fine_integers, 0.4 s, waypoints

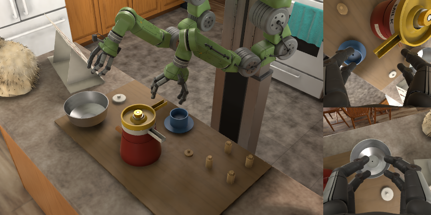R 584 -285 250, 62 -17 -77, -27 -96 0, 30, tips 19 -23 147, 18 22 147, -18 23 147, -18 -23 147. L 471 38 221, 27 -18 -94, 75 -58 33, 98, tips 18 58 147, 18 -56 147, -18 -56 147, -18 56 147. Base. Camera 1249 840 1057, -53 -57 -63, -72 69 -1
58381,-28540,24958,28467,-3842,10280,2966,1868,-2336,14688,1842,2230,14684,-1842,2271,14656,-1842,-2273,14682,47130,3783,22056,25536,12548,2456,9758,1841,5766,14715,1843,-5591,14705,-1842,-5603,14683,-1842,5587,14687,0,0,0

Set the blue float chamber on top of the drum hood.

58315,-28504,24987,28449,-3839,10291,2962,1867,-2407,14676,1842,2265,14693,-1842,2263,14683,-1842,-2249,14687,41075,4006,17886,28136,1698,5426,9173,1841,5562,14721,1842,-5261,14703,-1842,-5296,14684,-1842,5264,14687,2,7,2
